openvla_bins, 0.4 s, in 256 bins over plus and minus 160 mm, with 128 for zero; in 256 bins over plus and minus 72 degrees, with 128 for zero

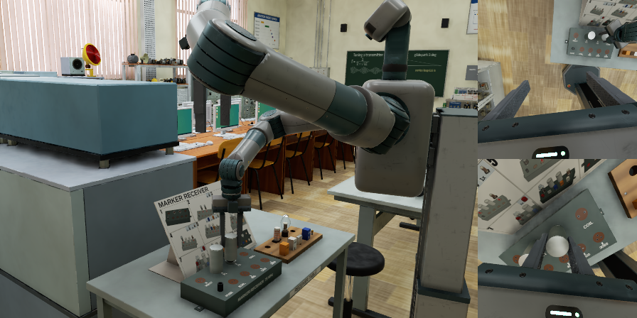R -28 288 1394, -2 98 21, 99 -2 16, 43. L -62 -86 998, -2 98 21, 37 -19 91, 128. Base. Camera 709, 2 -98 -21

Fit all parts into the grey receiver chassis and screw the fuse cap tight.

128 129 129 128 128 128 62 128 128 128 128 128 128 255 128 128 128
